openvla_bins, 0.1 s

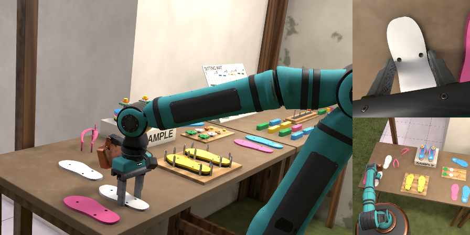R -128 220 1165, -11 96 25, -61 13 -78, 54. Camera 526, 11 -96 -25

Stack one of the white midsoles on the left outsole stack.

128 126 127 128 128 128 115
